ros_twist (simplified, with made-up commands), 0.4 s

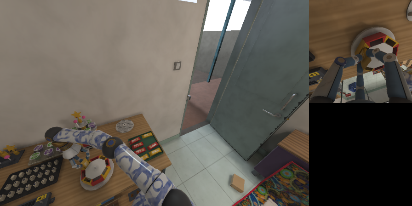R 558 334 93, -15 -16 -97, -71 -67 22, 20, tips 0 -3 144, 23 10 146, -23 12 146. Base. Camera 34 107 771, 72 -42 -56, -50 -87 1

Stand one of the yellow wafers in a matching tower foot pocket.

twist: {linear: {x: 0.000, y: 0.000, z: 0.000}, angular: {x: 0.00, y: 0.00, z: 0.00}}
gripper: {position: 0.042}
thumb: {thumb_x: 0.000, thumb_y: -0.065, thumb_z: 0.005}
index: {index_x: 0.019, index_y: 0.012, index_z: 0.004}
middle: {middle_x: -0.018, middle_y: 0.010, middle_z: 0.004}
cmd_vel: {linear: {x: 0.000, y: 0.000}, angular: {z: 0.000}}
